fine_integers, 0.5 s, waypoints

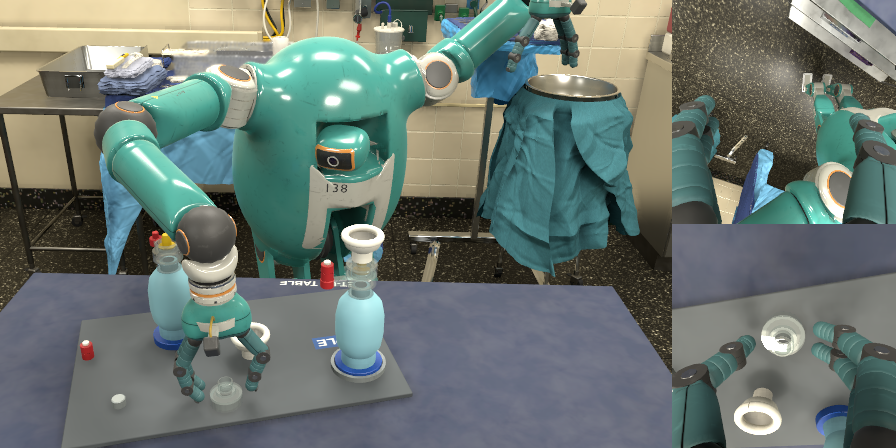R 568 -414 38, 1 3 -100, -30 -95 -4, 56, tips 0 -37 146, 12 36 146, -12 35 146. L 257 357 360, 0 -1 -100, 0 -100 1, 126, tips 0 75 145, 12 -74 147, -12 -74 147. Base. Camera 1297 -594 647, -81 39 -44, 43 91 1
56813,-41370,3807,-30716,4654,-123,5556,0,-3711,14572,1152,3571,14645,-1152,3539,14650,25651,35659,36020,31366,16,24,12610,0,7514,14545,1151,-7408,14653,-1152,-7408,14653,0,0,0

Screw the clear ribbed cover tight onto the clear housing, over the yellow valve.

56796,-41372,2791,-30709,4648,-146,4504,0,-2811,14573,1151,2771,14645,-1152,2739,14650,25649,35649,36028,31365,14,28,12610,0,7514,14544,1151,-7408,14653,-1151,-7408,14653,-4,-22,-1
